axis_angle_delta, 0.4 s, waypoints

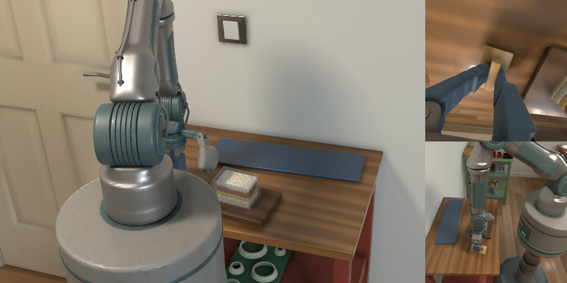R 434 11 26, 0 0 -100, -38 -93 0, 15. Camera -1108 -351 1165, 83 14 -54, 12 -99 -7

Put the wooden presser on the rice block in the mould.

position: -0.6 -1.4 6.9; rotation: -0.01 0.00 -1.00 16.6; gripper: 1.3
